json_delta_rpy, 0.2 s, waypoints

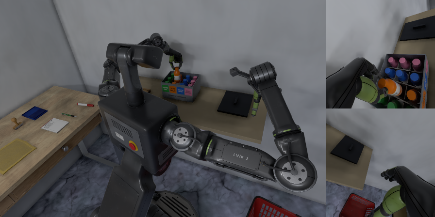R 364 -340 263, 1 0 -100, 100 0 1, 96, tips 15 -12 123, 21 106 124, 4 106 125, -13 107 122, -28 104 102. L 565 257 192, 0 0 -100, -88 47 0, 9, tips 15 -30 124, 16 -65 125, 6 -44 65, -10 -41 58, -21 -40 53. Base. Camera -358 -537 797, 55 58 -60, 66 -74 -10

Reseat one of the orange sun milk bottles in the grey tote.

{"right": {"position": {"x": 0.0, "y": 0.1, "z": 0.0}, "thumb": {"thumb_x": -0.1, "thumb_y": 0.0, "thumb_z": 0.0}}, "left": {"position": {"x": -0.2, "y": -0.3, "z": 34.2}, "rotation": {"roll": 0.1, "pitch": 0.1, "yaw": 0.0}, "grip": 0.00, "thumb": {"thumb_x": 1.8, "thumb_y": -15.8, "thumb_z": -4.9}, "index": {"index_x": 2.1, "index_y": 15.2, "index_z": -4.8}, "middle": {"middle_x": 0.0, "middle_y": 0.0, "middle_z": -2.1}, "ring": {"ring_x": 0.0, "ring_y": -0.6, "ring_z": -0.8}, "little": {"little_x": 0.1, "little_y": -0.5, "little_z": -1.4}}, "base": {"forward": -0.1, "left": -0.1, "turn_left": 0.0}}
